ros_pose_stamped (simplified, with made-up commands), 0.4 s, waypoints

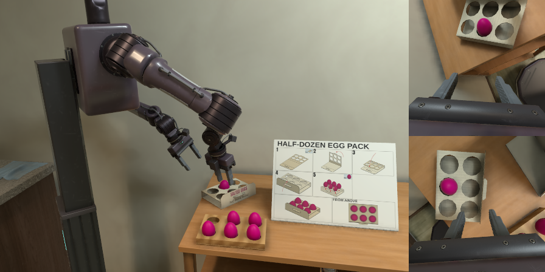R 427 -141 113, 26 6 -96, 28 -96 2, 47. L 403 85 119, 46 -26 -85, -87 -33 -37, 74. Base. Camera -199 -1147 677, 45 84 -31, 87 -49 -5
right_pose: {position: {x: 0.4269, y: -0.1414, z: 0.1129}, orientation: {x: -0.981, y: -0.143, z: -0.133, w: 0.010}}
right_gripper: {position: 0.0466}
left_pose: {position: {x: 0.4028, y: 0.0852, z: 0.1192}, orientation: {x: -0.768, y: 0.578, z: -0.273, w: 0.037}}
left_gripper: {position: 0.0739}
base: {forward: 0.0000, left: 0.0000, turn_left: 0.000}

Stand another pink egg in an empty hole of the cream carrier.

right_pose: {position: {x: 0.3502, y: -0.2845, z: 0.1024}, orientation: {x: -0.988, y: -0.001, z: -0.154, w: -0.031}}
left_pose: {position: {x: 0.4030, y: 0.0848, z: 0.1195}, orientation: {x: -0.767, y: 0.579, z: -0.273, w: 0.038}}
